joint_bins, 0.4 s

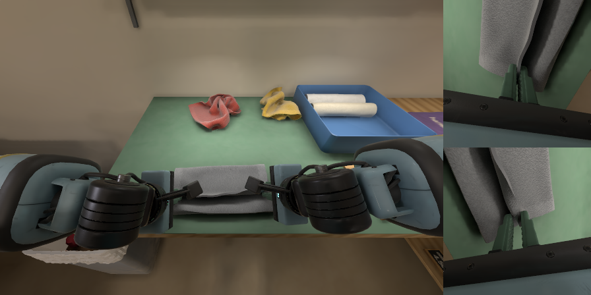R joints 131 41 -107 140 49 -75 12, 451 -117 32, 55 15 -82, 83 3 56, 13. L joints 117 40 -93 141 47 -89 12, 436 114 31, 56 -11 -82, -83 -3 -56, 5. Torso joints 309. Base. Head 0 45. Camera 225 0 412, 71 0 -71, 0 -100 0

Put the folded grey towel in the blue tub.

131 128 130 122 137 132 121 66 130 129 132 121 138 132 121 65 129 128 128 128 128 128
